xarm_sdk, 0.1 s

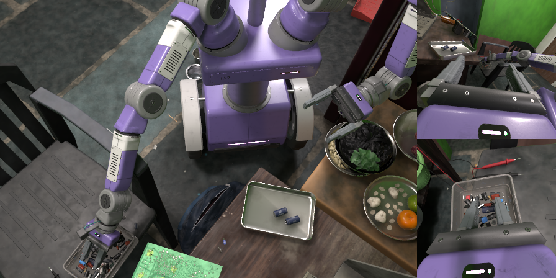R 629 -579 485, 59 -46 -67, -61 -79 0, 37. L 425 80 865, 38 -92 -7, -92 -38 12, 94. Camera 890 -251 1739, -45 5 -89, 10 99 0
right.set_servo_cartesian([628.6, -579.3, 485.4, 179.6, -48.3, -37.2])
right.set_gripper_position(336)
left.set_servo_cartesian([424.7, 80.0, 864.6, 120.7, -82.1, -8.1])
left.set_gripper_position(850)

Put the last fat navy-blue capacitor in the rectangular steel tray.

right.set_servo_cartesian([628.3, -579.3, 478.5, 179.5, -48.3, -37.2])
left.set_servo_cartesian([424.9, 80.1, 864.5, 120.7, -82.1, -8.2])
